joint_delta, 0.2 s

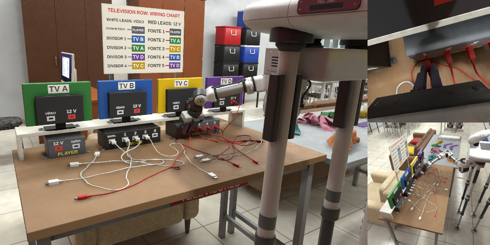R joints 54 98 -104 106 66 -57 63, 838 -24 50, 50 0 -86, -1 -100 0, 12. Torso joints 637. Base. Camera -399 771 467, 82 -52 -25, -53 -85 3

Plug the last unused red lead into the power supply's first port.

R492497501482504502489488 B500500500
